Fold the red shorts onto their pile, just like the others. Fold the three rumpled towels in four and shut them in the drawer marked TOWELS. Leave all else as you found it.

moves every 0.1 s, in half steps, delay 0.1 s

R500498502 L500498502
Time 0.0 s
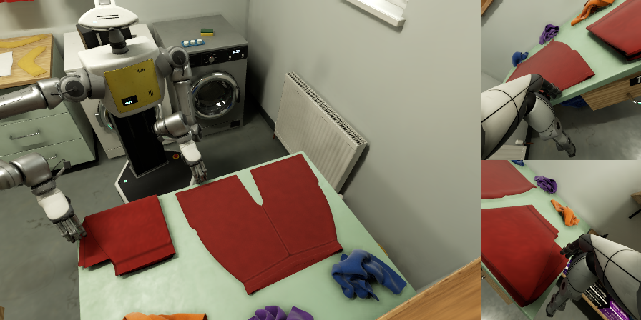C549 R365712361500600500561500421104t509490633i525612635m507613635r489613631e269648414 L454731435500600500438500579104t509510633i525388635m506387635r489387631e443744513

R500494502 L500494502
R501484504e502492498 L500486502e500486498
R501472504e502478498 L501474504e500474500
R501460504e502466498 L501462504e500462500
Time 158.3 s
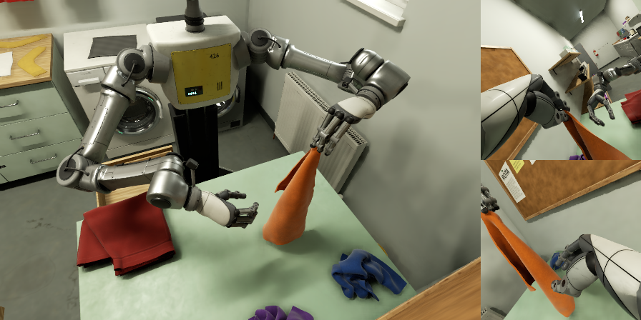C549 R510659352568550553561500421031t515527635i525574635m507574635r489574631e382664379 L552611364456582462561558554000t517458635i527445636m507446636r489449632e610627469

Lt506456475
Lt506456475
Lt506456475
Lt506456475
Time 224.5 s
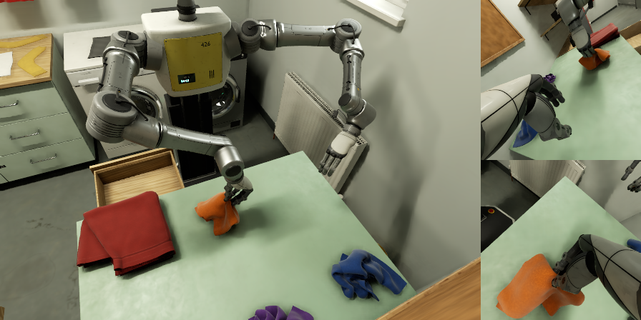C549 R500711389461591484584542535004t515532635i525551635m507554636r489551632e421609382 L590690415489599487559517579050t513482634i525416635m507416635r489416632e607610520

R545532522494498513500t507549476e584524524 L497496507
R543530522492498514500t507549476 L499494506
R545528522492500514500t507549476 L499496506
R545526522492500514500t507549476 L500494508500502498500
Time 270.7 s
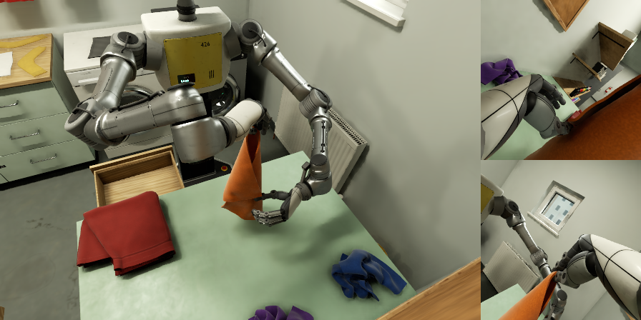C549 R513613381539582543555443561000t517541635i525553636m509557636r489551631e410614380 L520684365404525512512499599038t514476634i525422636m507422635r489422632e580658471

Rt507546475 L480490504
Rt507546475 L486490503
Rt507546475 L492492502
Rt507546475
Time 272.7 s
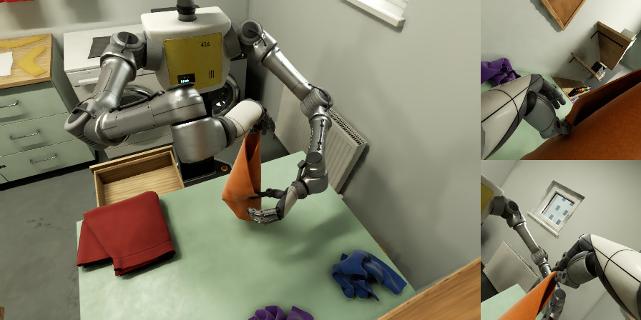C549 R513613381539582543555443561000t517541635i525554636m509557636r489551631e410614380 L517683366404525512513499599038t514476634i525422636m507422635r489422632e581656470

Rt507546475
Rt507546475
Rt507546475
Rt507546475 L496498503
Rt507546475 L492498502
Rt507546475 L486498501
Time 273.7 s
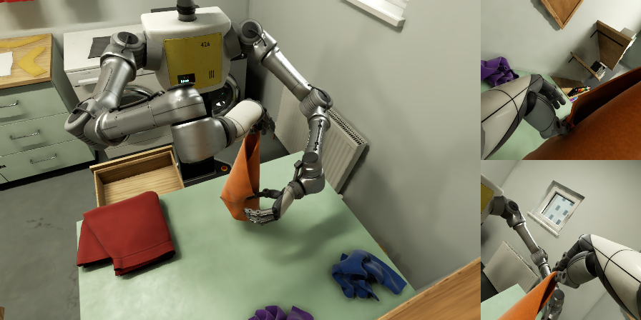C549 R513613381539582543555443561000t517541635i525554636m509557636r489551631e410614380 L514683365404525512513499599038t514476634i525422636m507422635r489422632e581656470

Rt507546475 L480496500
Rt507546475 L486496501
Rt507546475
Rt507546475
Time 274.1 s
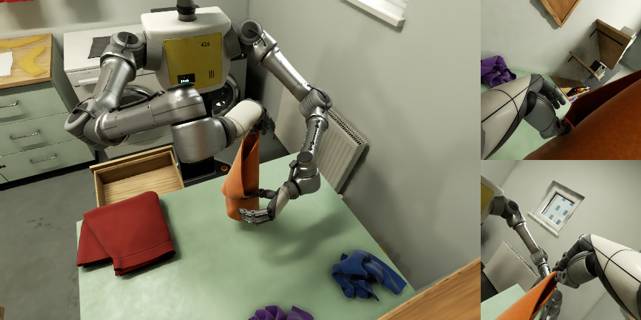C549 R513613381539582543555443561000t517541635i525554636m509557636r489551631e410614380 L509682365404525512513499599038t514476634i525422636m507422635r489422632e580657469

Rt507546475
Rt507546475
Rt507546475
Rt507546475
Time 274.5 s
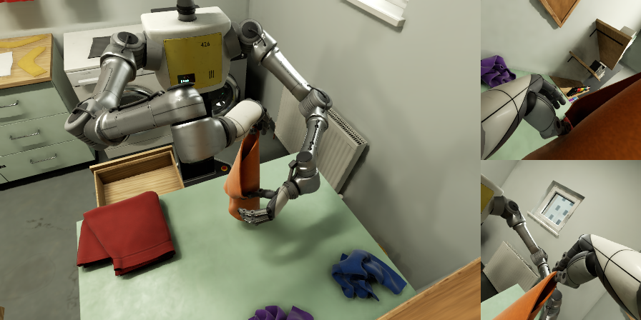C549 R513613381539582543555443561000t517541635i525554636m509557636r489551631e410614380 L509682365404525512513500599038t514476634i525422636m507422635r489422632e580657469

Rt507546475
Rt507546475
Rt507546475
Rt507546475
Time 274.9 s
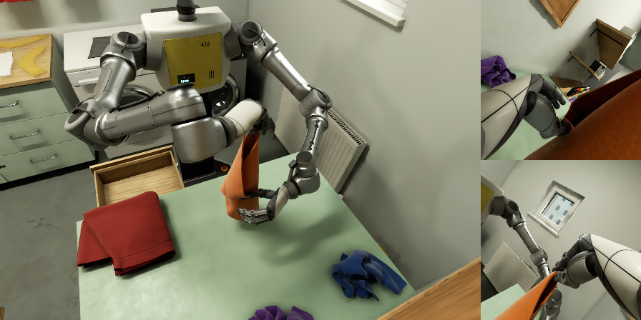C549 R513613381539582543555443561000t517541635i525554636m509557636r489551631e410614380 L509682365404525512513499599038t514476634i525422636m507422635r489422632e580657469

Rt507546475
Rt507546475
Rt507546475
Rt507546475
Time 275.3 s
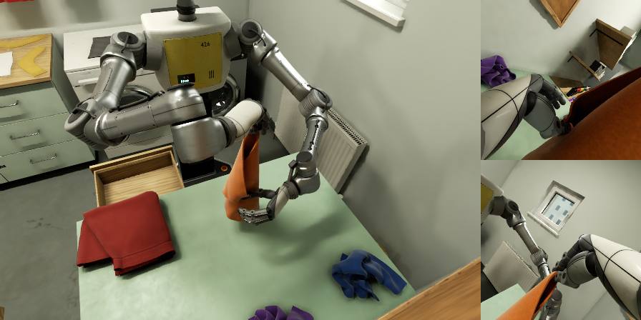C549 R513613381539582543555443561000t517541635i525554636m509557636r489551631e410614380 L509682365404525512513499599038t514476634i525422636m507422635r489422632e580657469

Rt507546475
Rt507546475
Rt507546475
Rt507546475
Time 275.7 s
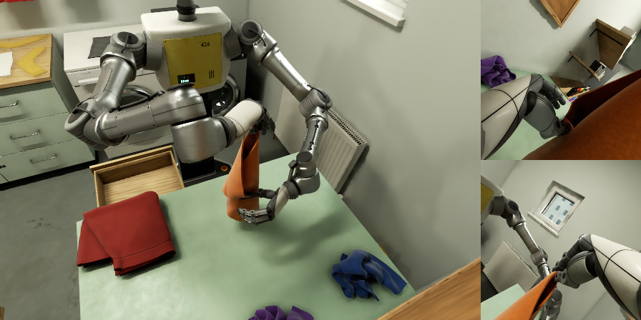C549 R513613381539582543555443561000t517541635i525554636m509557636r489551631e410614380 L509682365404525512513499599038t514476634i525422636m507422635r489422632e580657469

Rt507546475
Rt507546475
Rt507546475
Rt507546475
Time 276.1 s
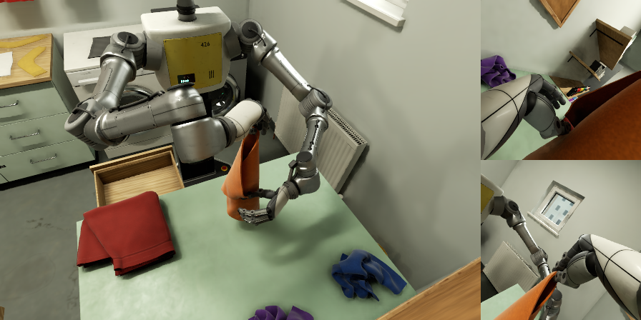C549 R513613381539582543555443561000t517541635i525554636m509557636r489551631e410614380 L509682365404525512513499599038t514476634i525422636m507422635r489422632e580657469

Rt507546475
Rt507546475
Rt507546475
Rt507546475
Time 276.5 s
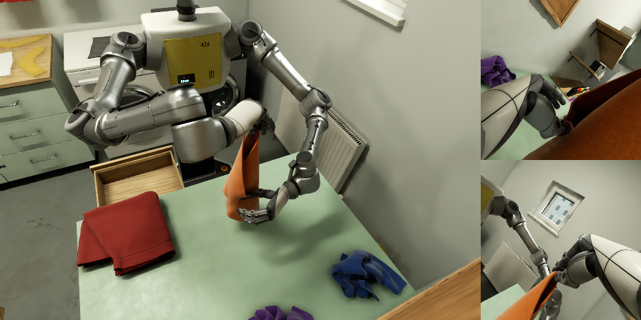C549 R513613381539582543555443561000t517541635i525554636m509557636r489551631e410614380 L509682365404525512513499599038t514476634i525422636m507422635r489422632e580657469

Rt507546475
Rt507546475
Rt507546475
Rt507546475
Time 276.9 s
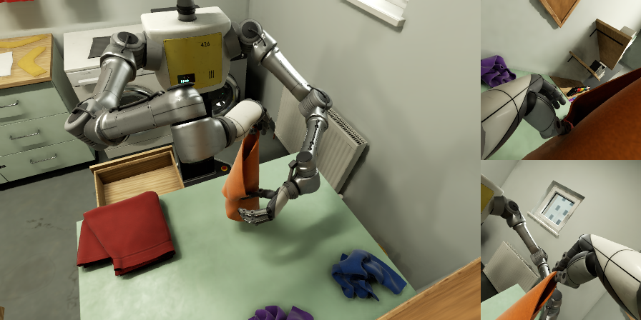C549 R513613381539582543555443561000t517541635i525554636m509557636r489551631e410614380 L509682365404525512513499599038t514476634i525422636m507422635r489422632e580657469

Rt507546475
Rt507546475
Rt507546475
Rt507546475
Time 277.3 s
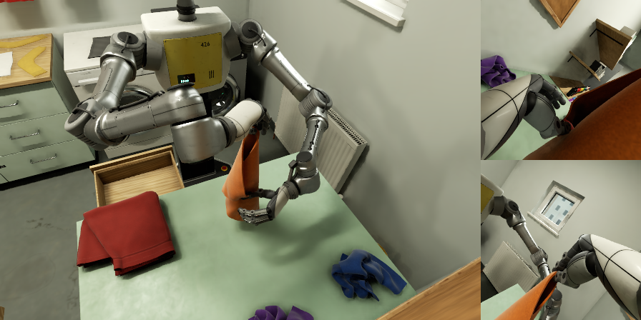C549 R513613381539582543555443561000t517541635i525554636m509557636r489551631e410614380 L509682365404525512513499599038t514476634i525422636m507422635r489422632e580657469

Rt507546475
Rt507546475
Rt507546475
Rt507546475
Rt507546475 L494498501
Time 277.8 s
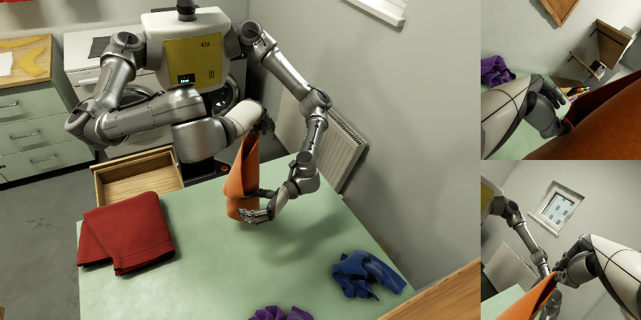C549 R513613381539582543555443561000t517541635i525554636m509557636r489551631e410614380 L509682365404525512513499599038t514476634i525422636m507422635r489422632e580657469

Rt507546475 L489498498498504500500
Rt507546475 L481496496498506500500
Rt507546475 L476494492500508500500
Rt507546475 L474494491500508500500
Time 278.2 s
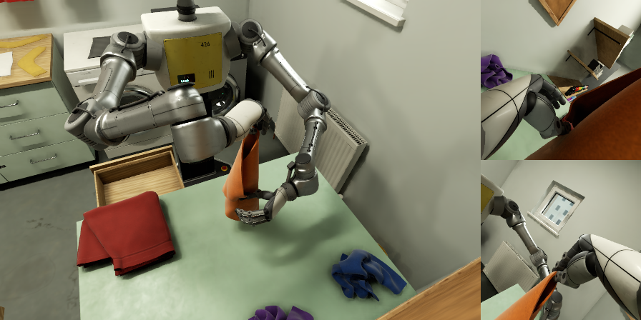C549 R513613381539582543555443561000t517541635i525554636m509557636r489551631e410614380 L507682364404524515515500599038t514476634i525422636m507422635r489422632e578657467

Rt507546475 L472494491500510500500
Rt507546475 L475496495500508500500e475492468
Rt507546475 L479496496500506500500e479492474
Rt507546475 L487496496e482498481
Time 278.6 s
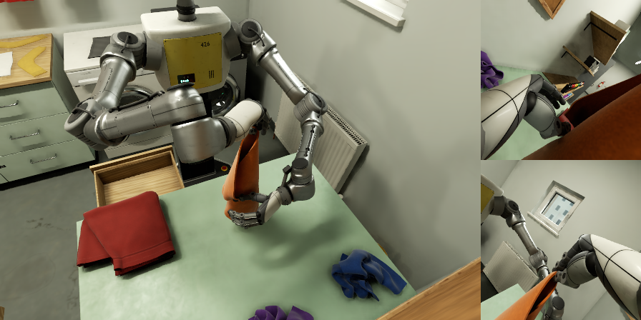C549 R513613381539582543555443561000t517541635i525554636m509557636r489551631e410614380 L502682362405524521522500598038t514476634i525422636m507422635r489422632e574657462

Rt507546475
R498498502t507546475
Rt507546475
Rt507546475
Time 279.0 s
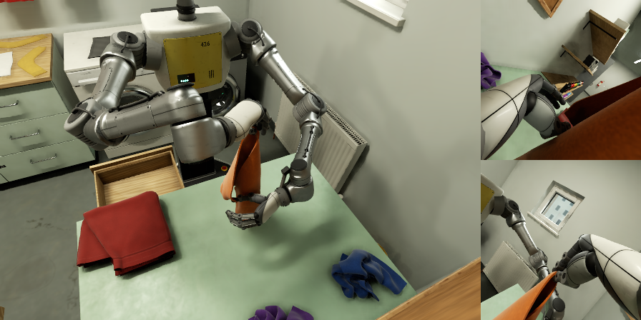C549 R513613381539582543555443561000t517541635i525554636m509557636r489551631e410614380 L501681362405524522522500597038t514476634i525422636m507422635r489422632e572656460

Rt507546475
Rt507546475
Rt507546475
Rt507546475
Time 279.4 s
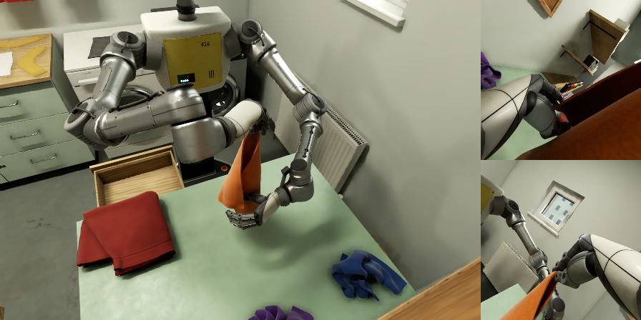C549 R513613381539582543555443561000t517541635i525554636m509557636r489551631e410614380 L501681362405524522522500597038t514476634i525422636m507422635r489422632e572656461

Rt507546475
Rt507546475
Rt507546475
Rt507546475
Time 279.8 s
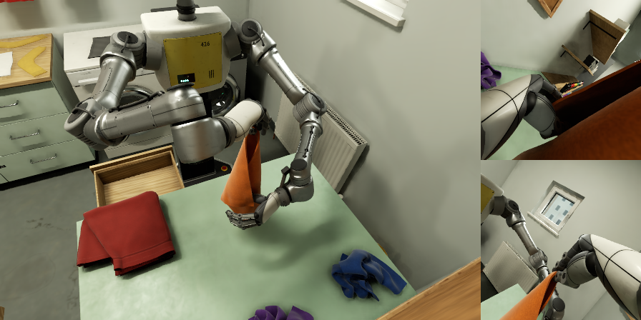C549 R513613381539582543555443561000t517541635i525554636m509557636r489551631e410614380 L501681362405524522522500597038t514476634i525422636m507422635r489422632e572656461

Rt507546475
Rt507546475
Rt507546475
Rt507546475
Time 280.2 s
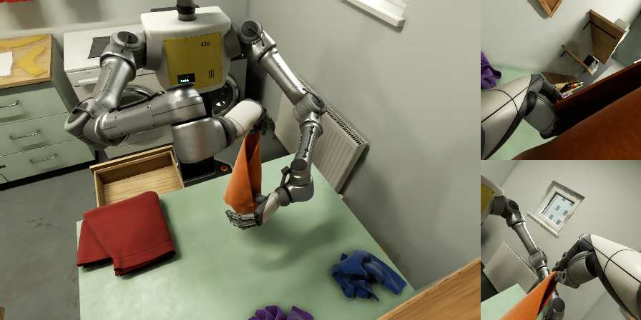C549 R513613381539582543555443561000t517541635i525554636m509557636r489551631e410614380 L501681362405524522522500597038t514476634i525422636m507422635r489422632e572656461

Rt507546475
Rt507546475
Rt507546475
Rt507546475
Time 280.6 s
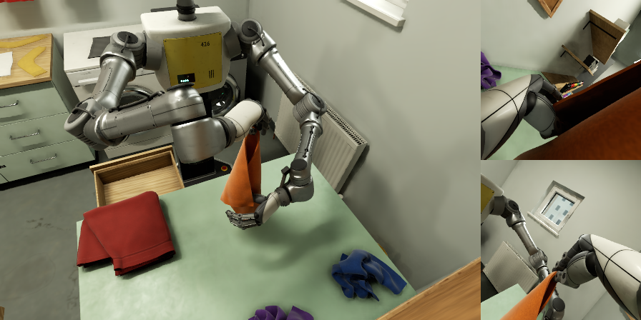C549 R513613381539582543555443561000t517541635i525554636m509557636r489551631e410614380 L501681362405524522522500597038t514476634i525422636m507422635r489422632e572656461

Rt507546475
Rt507546475
Rt507546475
Rt507546475
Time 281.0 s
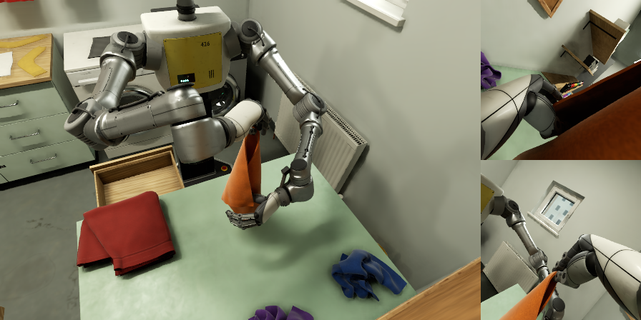C549 R513613381539582543555443561000t517541635i525554636m509557636r489551631e410614380 L501681362405524522522500597038t514476634i525422636m507422635r489422632e572656461

Rt507546475
Rt507546475
Rt507546475
Rt507546475
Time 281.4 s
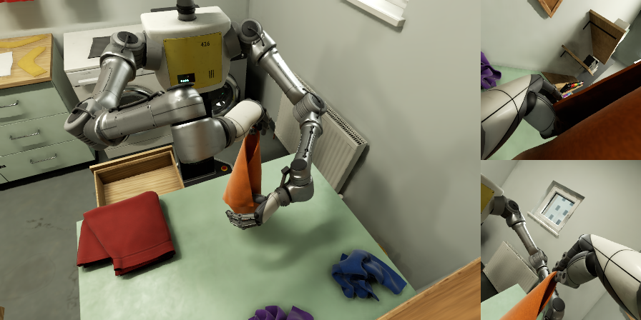C549 R513613381539582543555443561000t517541635i525554636m509557636r489551631e410614380 L501681362405524522522500597038t514476634i525422636m507422635r489422632e572656461

Rt507546475
Rt507546475
Rt507546475
Rt507546475
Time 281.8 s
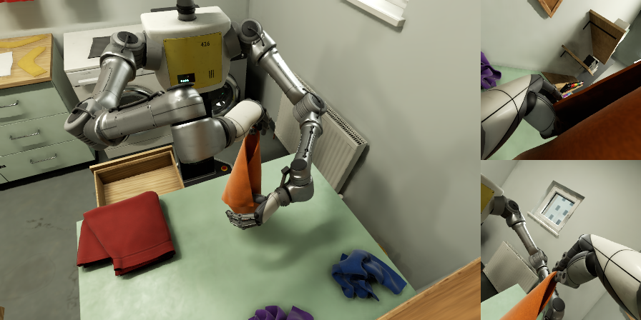C549 R513613381539582543555443561000t517541635i525554636m509557636r489551631e410614380 L501681362405524522522500597038t514476634i525422636m507422635r489422632e572656461

Rt507546475
Rt507546475
Rt507546475
Rt507546475
Rt507546475
Rt507546475
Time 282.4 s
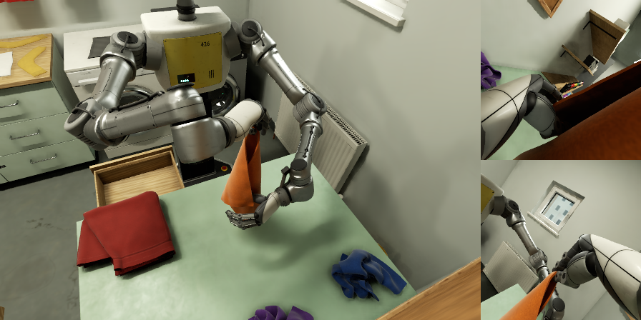C549 R513613381539582543555443561000t517541635i525554636m509557636r489551631e410614380 L501681362405524522522500597038t514476634i525422636m507422635r489422632e572656461

Rt507546475
Rt507546475
Rt507546475
Rt507546475
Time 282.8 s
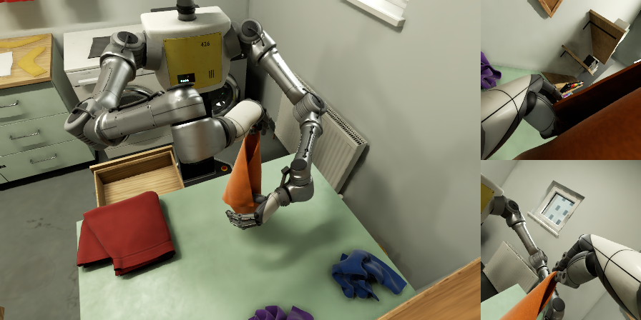C549 R513613381539582543555443561000t517541635i525553636m509557636r489551631e410614380 L501681362405524522522500597038t514476634i525422636m507422635r489422632e572656461

Rt507546475
Rt507546475
Rt507546475 L501498504t501495500i500504500m500503500r500504500
Rt507546475 L507498503t501494500i500506500m500505500r500506500
Rt507546475 L513500502t501494500i500506500m500505500
Rt507546475 L516502499t501496500i500505500m500505500r500505500
